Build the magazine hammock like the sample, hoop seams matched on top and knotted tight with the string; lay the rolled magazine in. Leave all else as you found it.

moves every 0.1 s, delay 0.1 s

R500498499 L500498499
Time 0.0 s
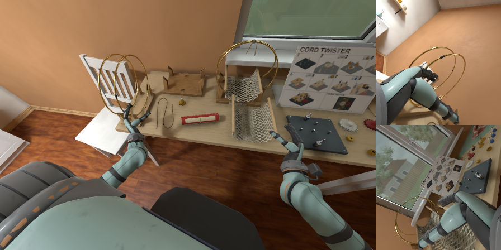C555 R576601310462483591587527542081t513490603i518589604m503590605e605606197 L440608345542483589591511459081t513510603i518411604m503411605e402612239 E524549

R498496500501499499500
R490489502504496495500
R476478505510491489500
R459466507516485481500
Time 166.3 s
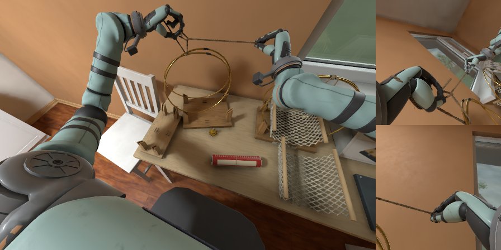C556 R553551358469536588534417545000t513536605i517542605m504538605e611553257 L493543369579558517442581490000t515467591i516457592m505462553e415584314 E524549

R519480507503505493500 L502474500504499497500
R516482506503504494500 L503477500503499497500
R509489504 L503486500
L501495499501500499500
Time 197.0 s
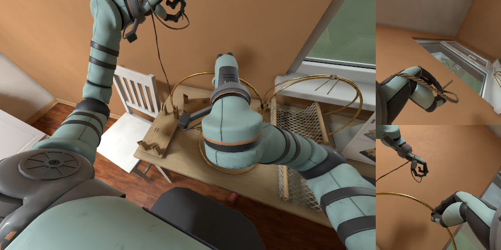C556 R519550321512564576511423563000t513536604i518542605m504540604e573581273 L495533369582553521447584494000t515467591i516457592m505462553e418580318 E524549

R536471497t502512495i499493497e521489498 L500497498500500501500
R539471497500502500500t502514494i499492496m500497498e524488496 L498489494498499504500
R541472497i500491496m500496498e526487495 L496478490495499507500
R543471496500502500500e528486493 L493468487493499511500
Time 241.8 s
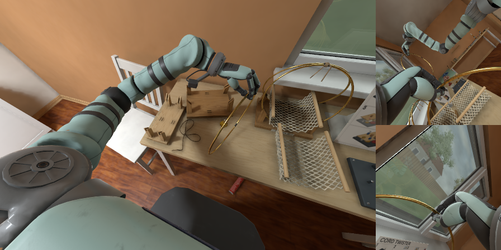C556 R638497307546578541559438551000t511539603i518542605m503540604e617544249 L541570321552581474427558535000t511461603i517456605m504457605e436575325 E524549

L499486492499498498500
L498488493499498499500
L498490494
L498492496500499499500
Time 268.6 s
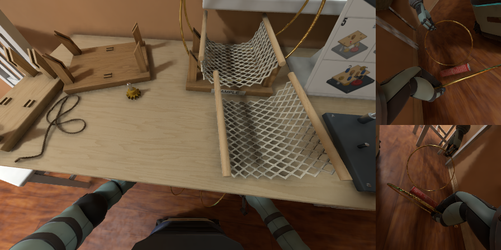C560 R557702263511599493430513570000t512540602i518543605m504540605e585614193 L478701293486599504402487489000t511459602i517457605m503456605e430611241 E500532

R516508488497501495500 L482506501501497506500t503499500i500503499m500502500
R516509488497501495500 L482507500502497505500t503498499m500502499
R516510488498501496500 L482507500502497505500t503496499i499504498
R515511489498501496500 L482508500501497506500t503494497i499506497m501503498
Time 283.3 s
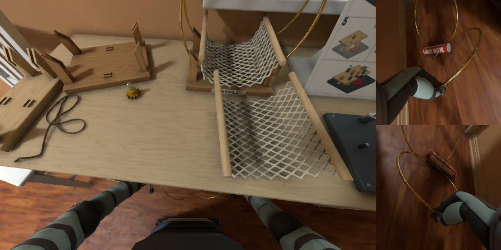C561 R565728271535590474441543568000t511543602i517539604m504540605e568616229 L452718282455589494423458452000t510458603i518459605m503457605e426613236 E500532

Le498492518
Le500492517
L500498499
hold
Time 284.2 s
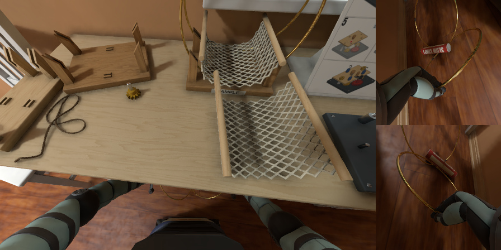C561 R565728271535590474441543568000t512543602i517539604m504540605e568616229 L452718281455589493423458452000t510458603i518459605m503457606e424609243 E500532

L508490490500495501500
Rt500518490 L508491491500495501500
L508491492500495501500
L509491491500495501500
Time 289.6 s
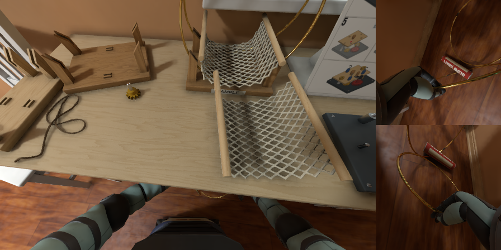C561 R576728270535590474445543572000t511544601i518539604m502540605e573615228 L493697284467589468467457416000t509458603i516460604m502456606e446612241 E500532

R504497498i498488494m501491495 L505497506
R504497498 L505497506501499499500
R504497498t498515491i498488494 L505497506
R504497498 L504497506501499499500
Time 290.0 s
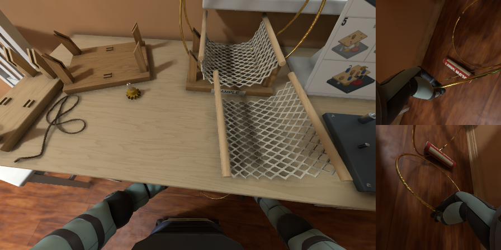C561 R578728269535590474445543572000t512545601i519539604m504540605e574615228 L495697287469589468468458415000t509458603i516460604m502456606e449611242 E500532

R503497498 L505497507
R503497499 L505497507501499500500
R504497499 L504497506501499500500
R504496498 L504497506501499499500
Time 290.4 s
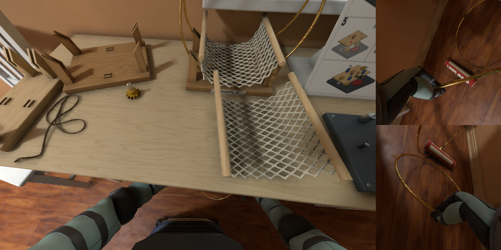C561 R579728268535590474445543572000t512545601i518539604m504540605e574615228 L498697290469590468469459414000t509458603i516460604m502456606e453609245 E500532

R503496498 L505497506501499499500
L502497504m501508496
R500497499
Lt502490496
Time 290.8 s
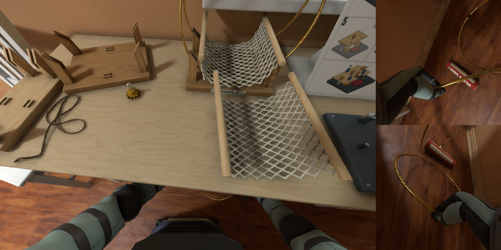C561 R581728268535590474445543572000t512545601i518539604m504540605e575615227 L499696293470590469470460413000t509458602i516460604m502456606e456607247 E500532

hold
hold
L500498499
hold
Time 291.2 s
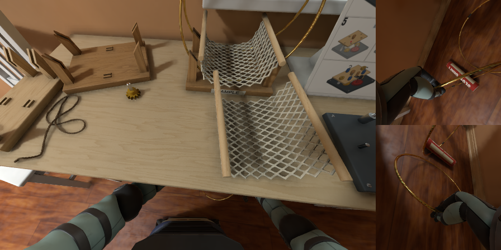C561 R581728268535590474445543572000t512545601i518539604m504540605e575615227 L499696293470590469470460413000t509458603i516460604m502457606e456607247 E500532

R499496500
hold
hold
R499497499
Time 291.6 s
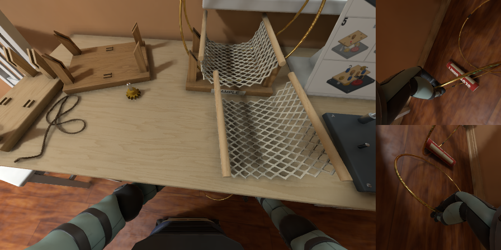C561 R581727268535590474445543572000t512545601i518539604m504540605e575615227 L499697293471590469470460413000t509458603i516460604m501457606e456607247 E500532

Lt502490495
R500493498
R501485496500502500500 Lt501490495m502507497
R502480493
R503479493500502499500
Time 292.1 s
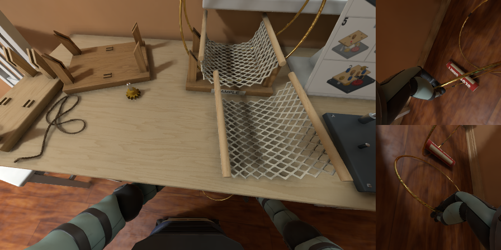C561 R581726267535590473445543572000t512545601i518539604m504540605e578616221 L499697293471590469470460413000t509458602i516460604m502457606e456607247 E500532

R503480493500503499500t496514492
R502480494500503500500
R500480493500503500500 L499496499500499499500
R498480493500505500500 L498494497501497499500
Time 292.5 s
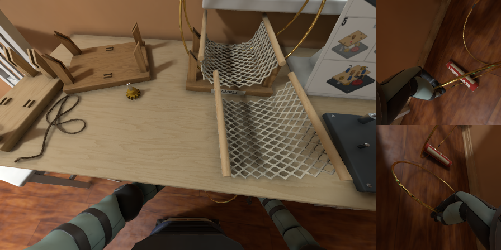C561 R582718265535590472448543574000t512545601i518539604m504540605e583616209 L499697293470590469470460413000t509458602i516460604m502456606e456607247 E500532

R496481493500505500500 L497493496501496500500
R495481493500505500500e495501483 L496493496500495500500t501492497i501506498m502506497
R496485495500505500500 L497494496500494499500t500493497i501505498
R498492498 L499496497501493499500t500495498i501504498m502505497
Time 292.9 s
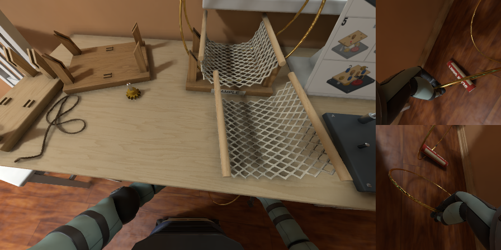C561 R581709261532590469454543578000t512545601i518539604m504540605e583615200 L498695292473591468475461412000t509458602i516460604m502456606e453609245 E500532

L499497498500492500500t500493497i499504498m501506497
R500498500 L500497499500490500500t499491496e505497503
L500497499500489500500t499490496i499506498m500507497
L499498499500489500500i499507497m500507496
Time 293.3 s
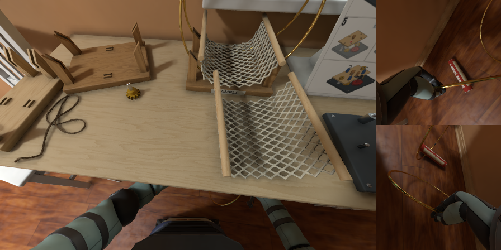C561 R580707261532589468456543579000t512544601i518539604m504540605e582615198 L498695291477591465484461409000t510458603i518459604m504456606e453609244 E500532

L499498498500489500500
L499497498501488500500
L500497498501488500500t500490495
L500497498500489500500
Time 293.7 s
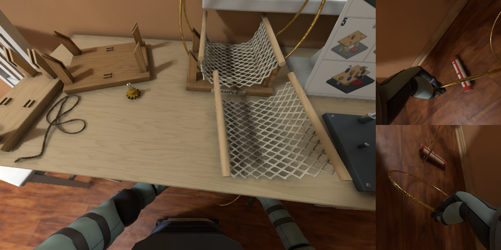C561 R580708261532589468456543579000t512544601i518539604m504540605e582616198 L498695290484591461502461408000t509458603i517459604m502456606e455609243 E500532

L499497499500490500500
L499498499500491500500
L499497497500493500500
L499497494500496500500m502508496
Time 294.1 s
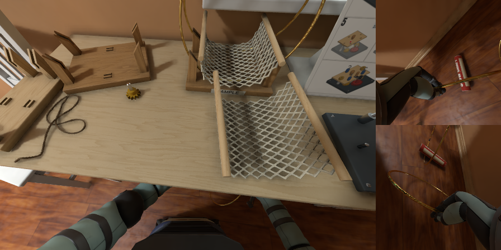C560 R580708261532589468456543579000t512544601i518539604m504540605e582616198 L498695290490591459517461410000t509458602i517460604m502456606e457609243 E500532

Ri498487493 L497497493500497500500m502507497
L496498492
L497497491501498500500
Rt496514492 L496497491m500508496
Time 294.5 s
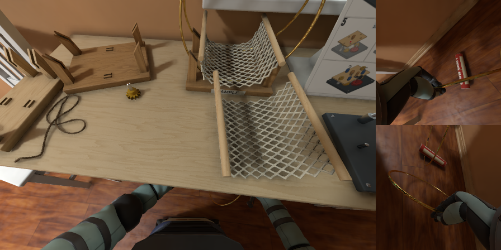C560 R580708261532589468456543579000t512544601i518539604m504540605e582616198 L498695287492591458521461411000t510458602i517460604m504455606e455611240 E500532

Ri498486493 L497498493500499500500
L498498496
hold
Rt495514492i498487493
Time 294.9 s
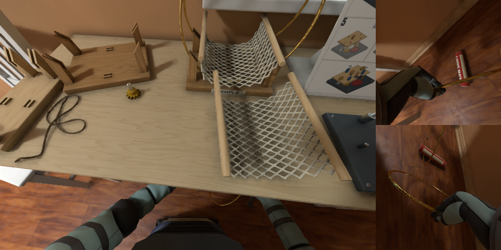C560 R580708261532589468456543579000t512544601i518539604m504540605e582616198 L497695284493591458523461411000t509458602i517460604m503456606e454612237 E500532

hold
L499498500
L497498500 B500499499
L495497500 B500497498
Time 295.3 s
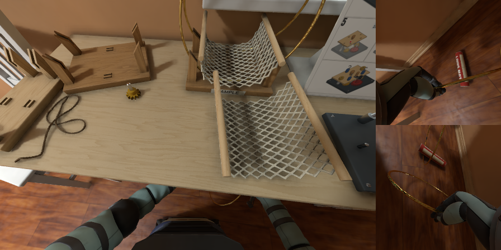C560 R580708261532589468456543579000t512544601i518539604m504539605e582616198 L496695284493591458523461411000t509458602i517460604m503456606e453612237 E500532

L492497499500499500500t499490495 B500495496
L490498499 B500494495
L488498499500499500500 B500492494
L485498499500498500500 B500491493
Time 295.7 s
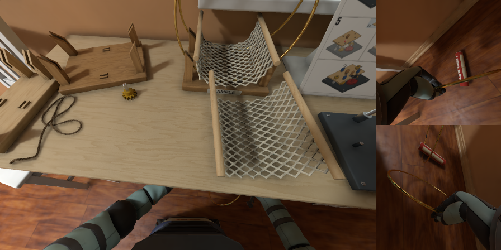C561 R580708261532589468456543579000t512544601i518539604m504540605e582616198 L493695284493591458524461411000t509458602i517460604m503456606e451613236 E500532

L483497499501498500500e484503498 B500490493
Rt494514492i498486493 L481497499501498500500 B500489492
L480498499500498500500 B500488490
L478498499500498500500 B499487489
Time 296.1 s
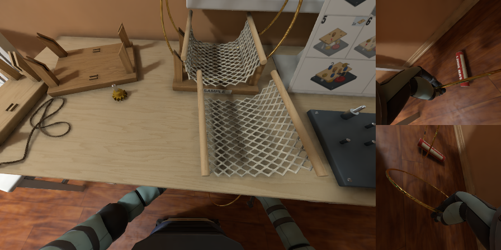C561 R580707261532589468456543579000t512544601i518539604m504540605e582616198 L486694284495591459527461412000t509458602i517460604m503456606e444615234 E500532

L476498498500498500500 B499485489
L475497498500498500500 B500485489
L475498498500498500500 B500485488
L474498498500497500500 B500484488
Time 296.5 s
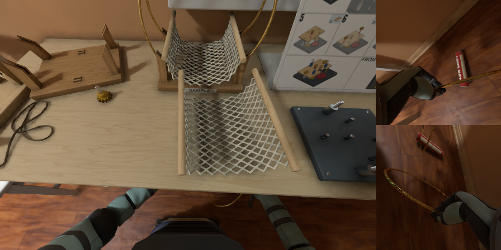C560 R580708261532589468456543579000t512544601i518539604m504539605e582616198 L476694284496591458529461413000t509458602i517460604m503456606e436616231 E500532

L473497497500497500500 B500483488
Rt494513492 L474498496500498500500e480499495 B500483487
L474498496500498500500e481498496 B499484487
L473498496500497500500e482498494 B499484487
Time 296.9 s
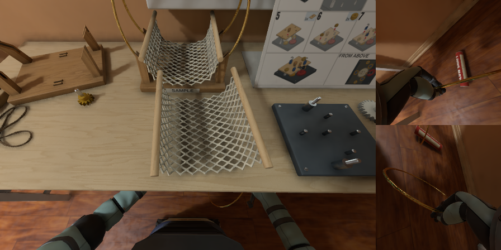C561 R580707261532589468456543579000t512544601i518539604m504540605e582616198 L465694283498591458532461414000t509458602i517460604m503456606e428616227 E500532

L474497497500497500500 B500484488
L475498496500498500500 B500485488
L476498496500498500500 B500485489
Rm500491494 L477498496501497500500 B500486489
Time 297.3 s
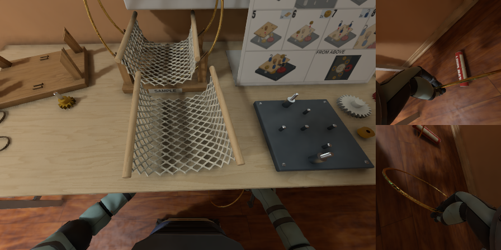C561 R580707261532589468456543579000t512544601i518539604m504539605e583616198 L455694281499591458535461415000t509458602i517460604m503456606e421615225 E500532

L479498496 B500487490
L480498496500498500500 B499487490
L482498496 B499488491
L484497497500499500500 B500490492
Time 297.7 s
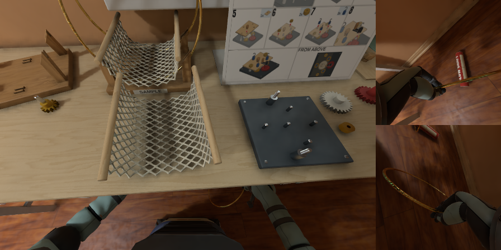C561 R581707261532589468456543579000t511544601i518539604m504539605e582615198 L444695279501591458539461416000t509458602i517460604m503456606e415614221 E500532

L485498497500498500500 B500491493
L488499497 B500493494
L491497498e493497501 B500494496
L493497499500499500500t498490495e494497502 B500495497
